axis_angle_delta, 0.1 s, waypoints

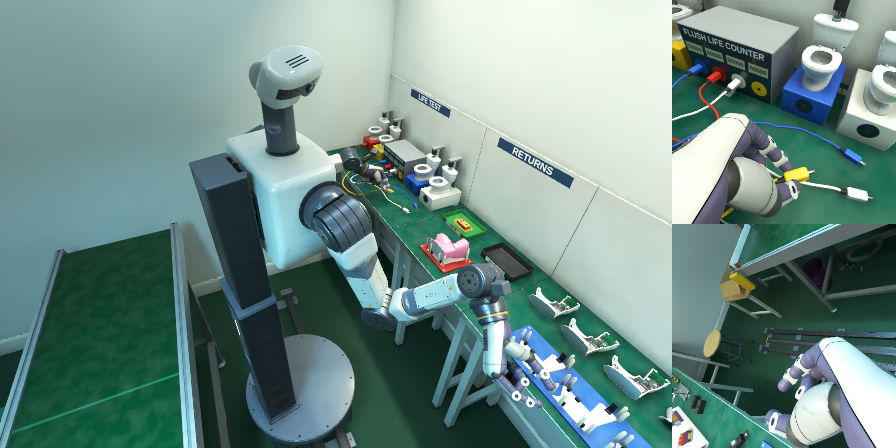R 212 -652 251, 27 -92 -28, -88 -12 -45, 12, tips 15 28 124, 15 66 125, 6 43 74, -10 41 66, -22 39 59. L 600 234 68, 24 -58 -78, -85 -51 12, 1, tips 16 -34 124, 16 -57 126, 7 -45 63, -10 -43 56, -22 -42 51. Base. Camera -254 -710 894, 42 66 -63, 84 -55 -2

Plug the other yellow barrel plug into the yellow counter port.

right position: 0.0 0.0 -0.1; gripper: 1.2; thumb: 0.0 0.0 0.0; index: 0.0 0.0 0.0; middle: 0.0 0.0 0.0; ring: 0.0 0.0 -0.1; little: 0.1 0.0 0.0
left position: 3.7 5.1 0.3; rotation: -0.09 0.16 0.98 19.9; gripper: 0.0; thumb: 0.4 -2.6 -1.1; index: 0.5 2.5 -1.2; middle: 0.0 0.1 0.1; ring: 0.0 -0.1 0.0; little: 0.1 0.2 0.2
base: 0.0 0.0 0.0
